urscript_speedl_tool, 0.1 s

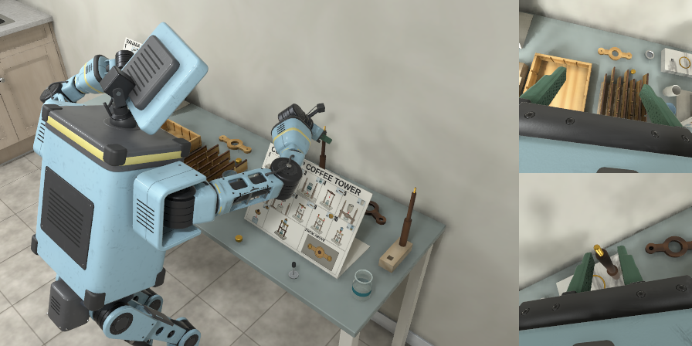R 216 975 1466, 62 68 40, 54 0 -84, 36. L -377 839 1621, 49 72 49, 72 0 -70, 110. Base. Camera 1207, -2 61 79, 100 3 0

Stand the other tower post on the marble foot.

speedl(in_tool([0.016, 0.013, -0.197, 0.00, 0.00, 0.00]), a=5) # right
rq_move(171) # right
speedl(in_tool([0.000, 0.000, 0.000, 0.00, 0.00, 0.00]), a=5) # left
rq_move(0) # left
set_base([0.000, 0.000, 0.00])
